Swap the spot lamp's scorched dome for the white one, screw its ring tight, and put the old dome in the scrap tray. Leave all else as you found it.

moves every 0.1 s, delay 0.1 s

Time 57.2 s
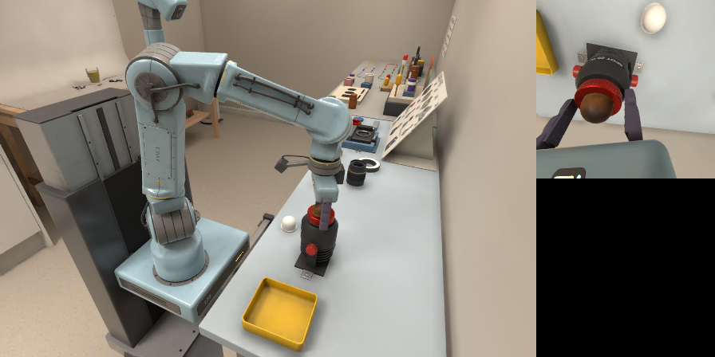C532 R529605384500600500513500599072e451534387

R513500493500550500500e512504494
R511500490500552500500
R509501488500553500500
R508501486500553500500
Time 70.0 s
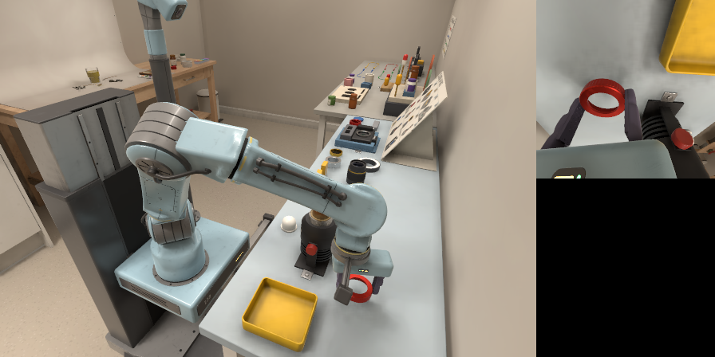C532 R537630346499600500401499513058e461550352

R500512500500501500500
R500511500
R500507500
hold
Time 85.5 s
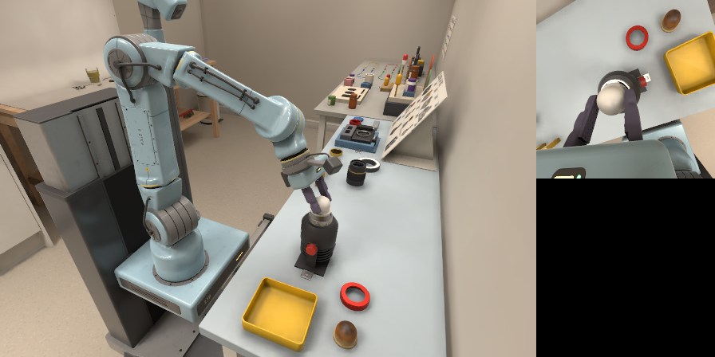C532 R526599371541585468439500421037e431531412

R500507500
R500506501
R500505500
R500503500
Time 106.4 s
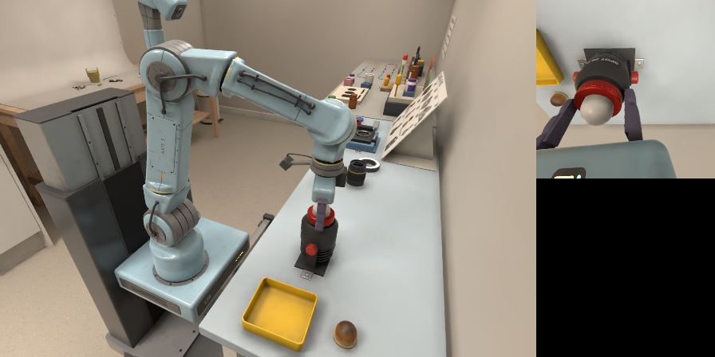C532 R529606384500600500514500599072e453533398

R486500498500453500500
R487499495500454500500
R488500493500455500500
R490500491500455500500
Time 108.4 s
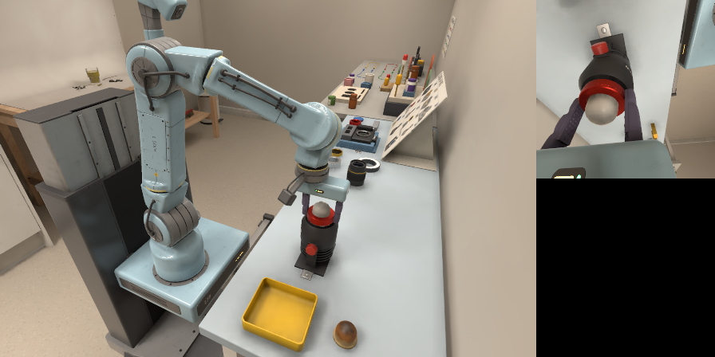C532 R522606379500600500412500548058e446532400

R509500508500545500500
R510500506500544500500
R511500504500545500500
R512500503500546500500
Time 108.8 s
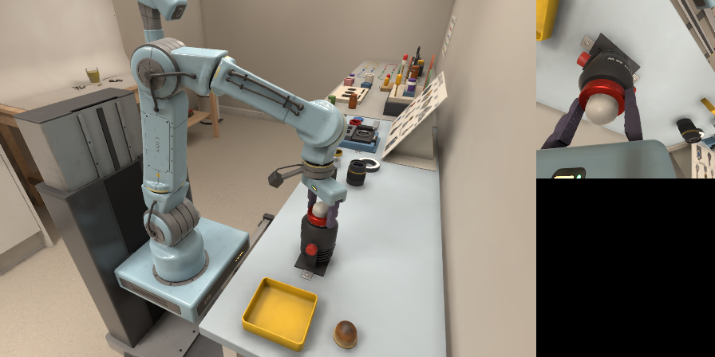C532 R525606382500600500462500593058e449532399

R512500501500547500500
R513500499500548500500
R512500496500549500500
R512500494500550500500
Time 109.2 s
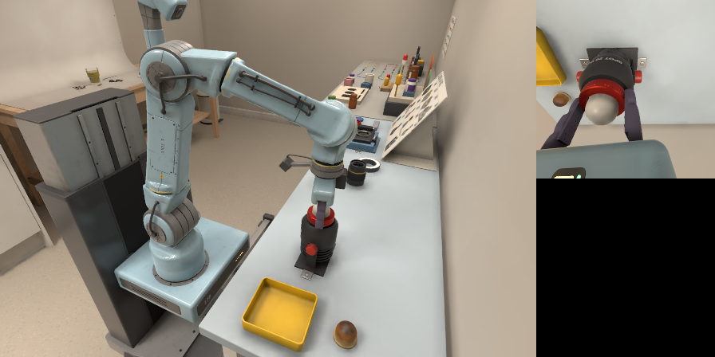C532 R530606382500600500533500594058e453533398

R510500492499551500500e509503493
R509500490499552500500
R507500489500551500500
R504500487500552500500
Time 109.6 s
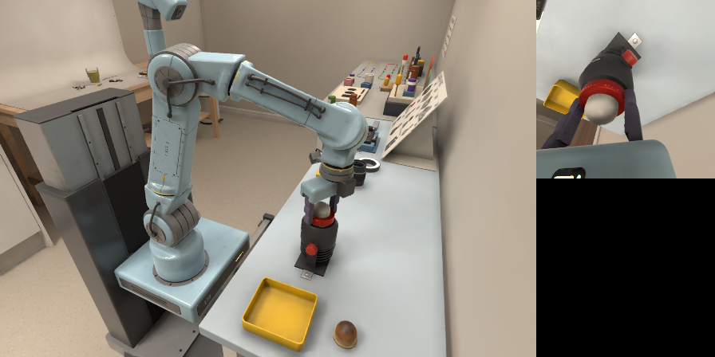C532 R535606379500600500590500544058e457534395

R502500487500554500500
R499500487500553500500
R496500487500554500500
R494500488500554500500
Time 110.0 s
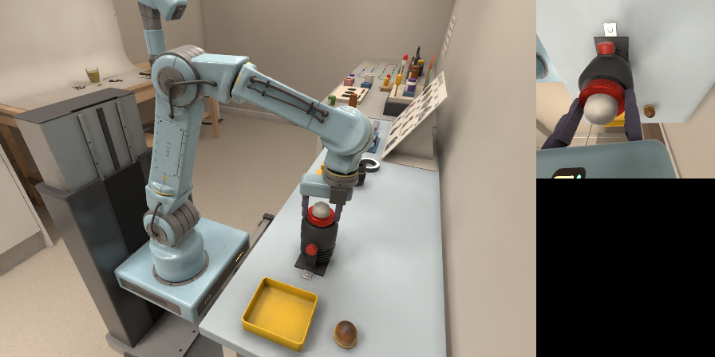C532 R535606373500600500594500466058e459535395

R492500490500553500500
R490500492500553500500
R488500494500553500500
R487500496500552500500
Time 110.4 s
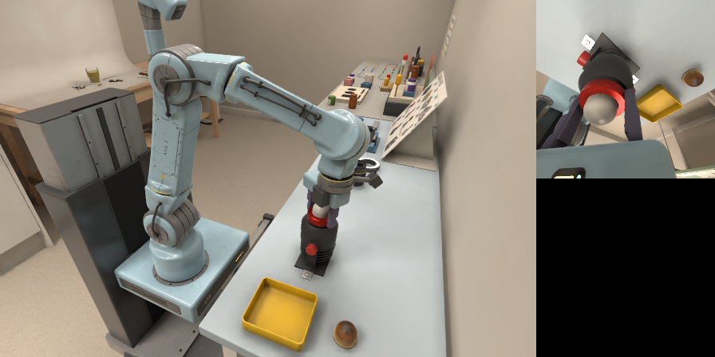C532 R531606369500600500541500409058e458534396

R487500499500552500500
R488500502500550500500
R489500503500544500500
R494500502500526500500
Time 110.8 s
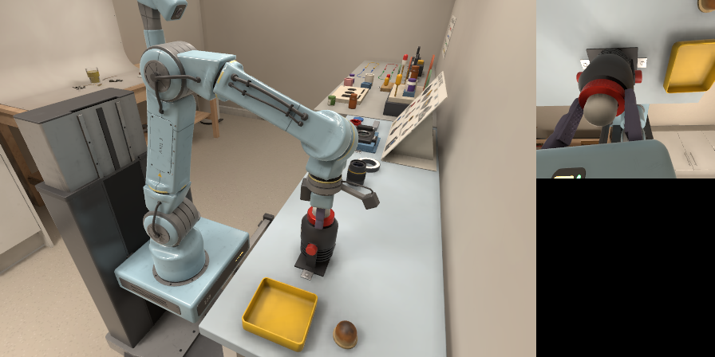C532 R526606369500600500466500406058e454533398

R498500501500509500500
hold
hold
R499500497500500500514
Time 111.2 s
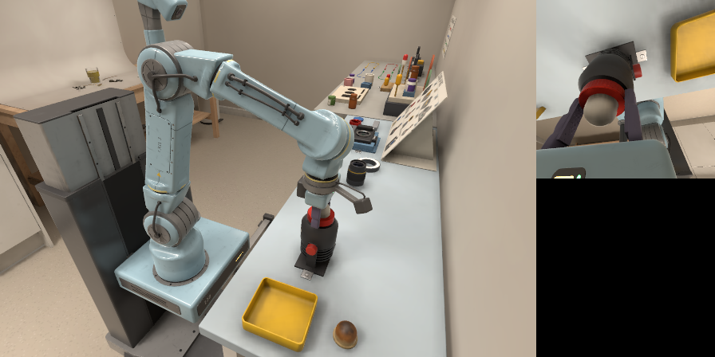C532 R525606369500600500452500412058e452533399

R498500495500496500500
R503500493500479501500
R511500495500461501500
R515500498500453500500
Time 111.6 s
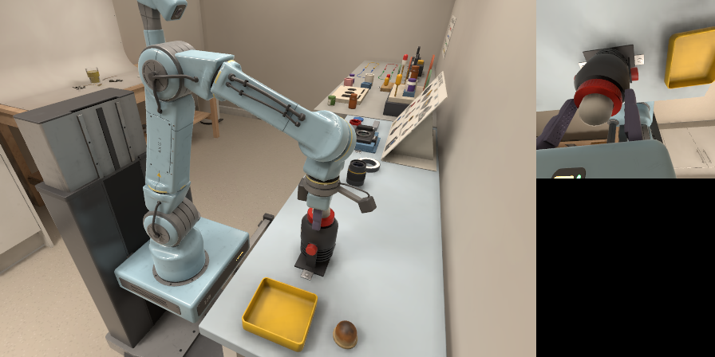C532 R526606367500600500473500404072e453533398

R515499501500450500500
R515500504500448500500
R515501506500448500500
R513500509500447500500
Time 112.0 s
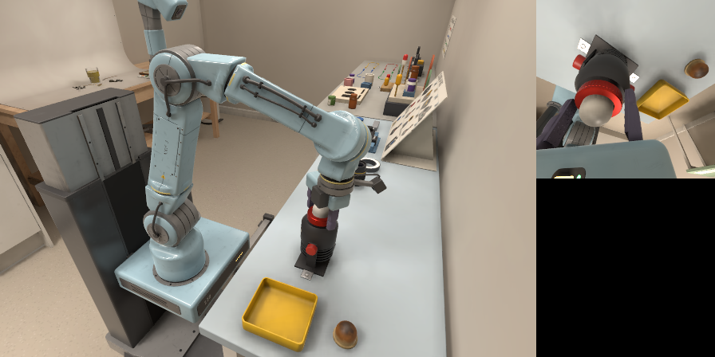C532 R532606368500600500547500412072e458534396

R511500512500447500500
R508500514500447500500
R505500515500446500500
R502500516500447500500
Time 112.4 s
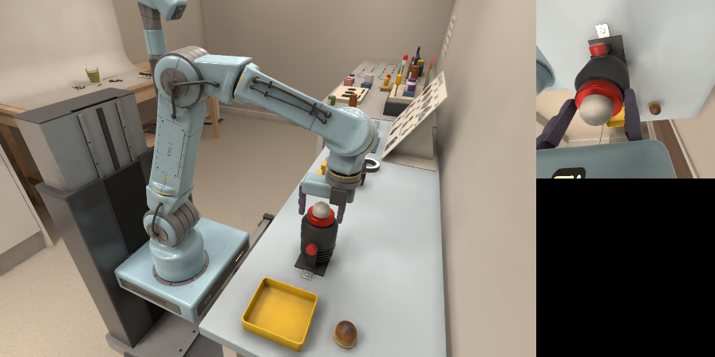C532 R537606373500600500596500473072e461535395

R499500516500447500500
R496500515500447500500
R492500514500446500500
R489500513500447500500
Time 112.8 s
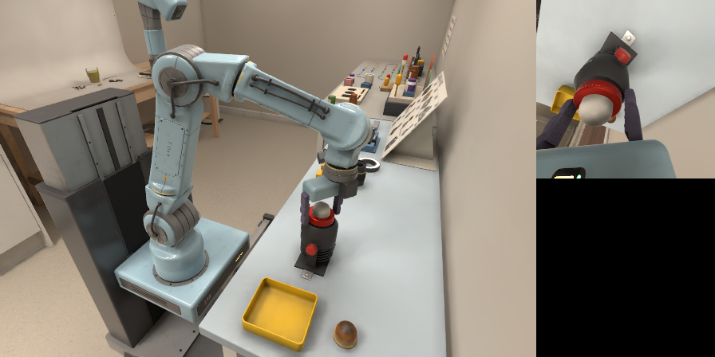C532 R536606380500600500586500551072e459535396

R488500510500448500500
R487500507500450500500
R486499505500451500500
R486500502500451500500
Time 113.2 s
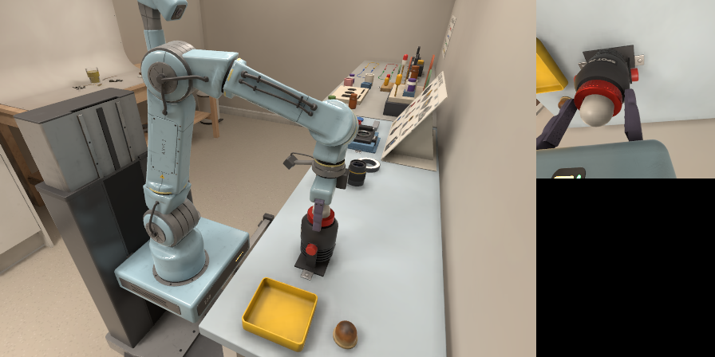C532 R530607384500600500526500597072e454533398

R485500499500452500500
R487500496500454500500
R489499493500454500500
R491500490499456500500
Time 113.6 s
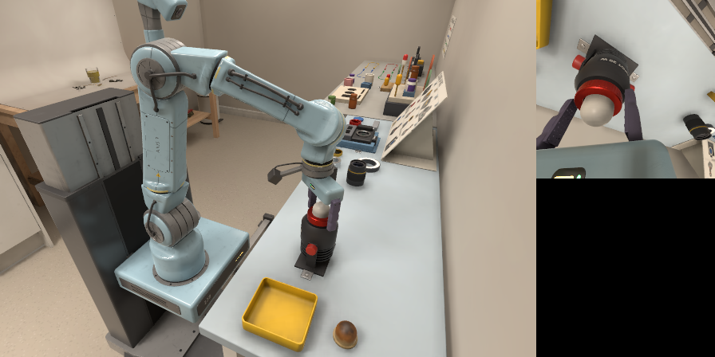C532 R524606383500600500456500590072e449532400

R494500492499469500500
R498500497500487500500
hold
hold
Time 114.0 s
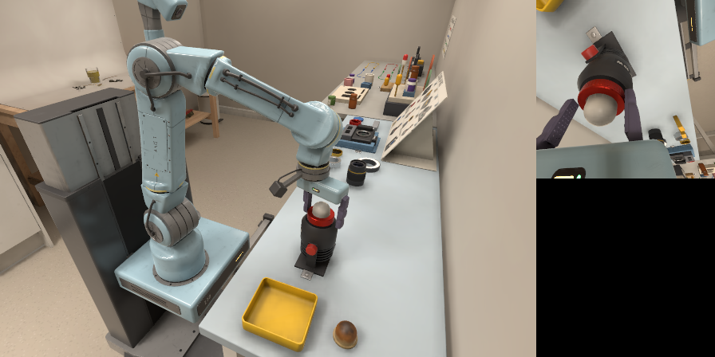C532 R522606381500600500426500568072e447532400

R500500500500500500460
R500500500500500500460
R500500500500500500460
R500500500500500500460
R499500501500500500460
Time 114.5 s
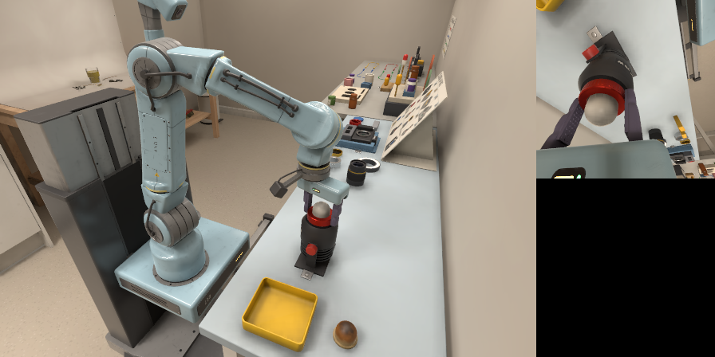C532 R523606381500600500426500568058e447532400

R499500501500500500490
R499500501500501500490
R502500503500514500490
R506500505500532500500
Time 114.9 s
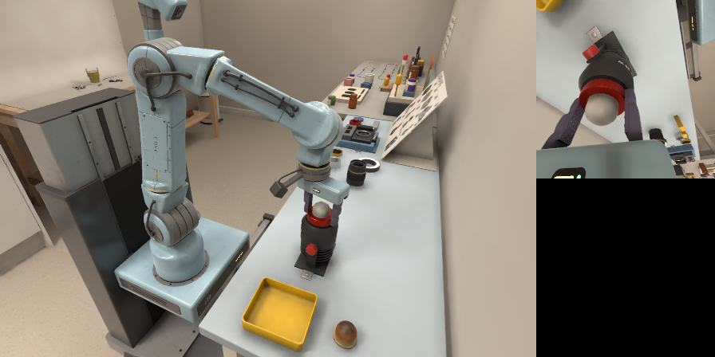C532 R523606381500600500428500570057e447532400

R509500506500543500500
R511500505500546500500
R512500503500547500500
R512500501500548500500
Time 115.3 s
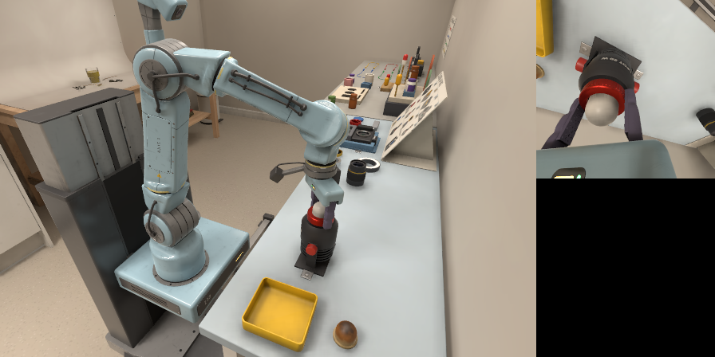C532 R527606383500600500484500599057e450532399

R512500498500548500500
R512500496500549500500
R511500494500550500500
R510500492500551500500
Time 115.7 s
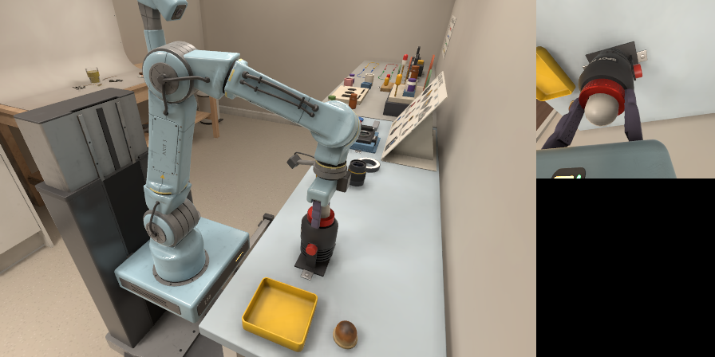C532 R532606382500600500555500584057e455533397

R508500490500551500500
R506500489500550499500e506502494
R504500488500551500500
R501500487500551500500
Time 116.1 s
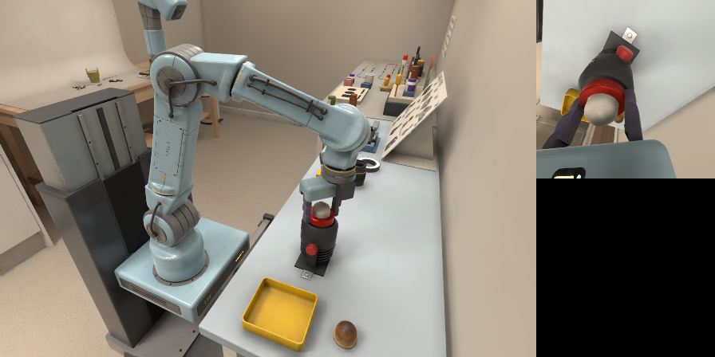C532 R535607377500600500597500523057e458534395

R499500488500551499500
R497500488500551500500
R495500489500550500500
R492500490499551500500
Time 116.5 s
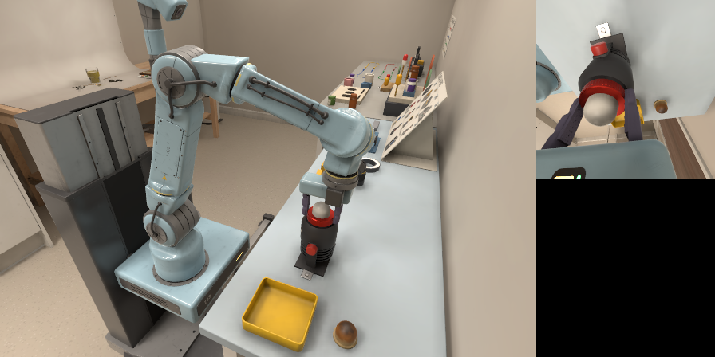C532 R534607372500600500585501448057e459535395

R491500492499550500500
R489500494499551500500
R489500496499548500500
R490500498499542500500
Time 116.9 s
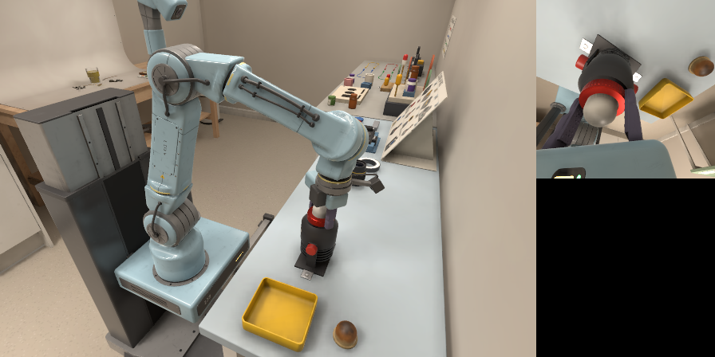C532 R530607369500600500527500404058e457534396

R492500500500534500490
R495500501500519499490
R498500500500506500490
R499500500500502500500
